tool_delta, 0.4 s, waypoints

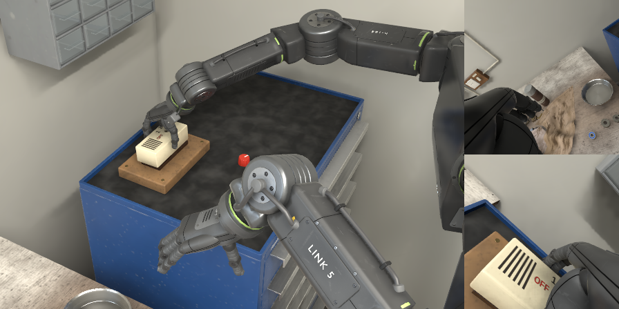R -143 781 1080, 5 100 1, -86 3 51, 52, tips 12 7 105, 21 72 105, 5 72 106, -8 36 47, -19 35 43. L -25 604 545, 0 100 0, 98 0 -21, 81, tips 13 10 103, 18 -89 104, 3 -90 105, -11 -90 102, -24 -88 86. Base. Camera 848, 2 60 80, 100 -3 0

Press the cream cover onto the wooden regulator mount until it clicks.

R499496505497498500485t503523497i498487499m500489498r500500500l500500500 L500500500 B500500500
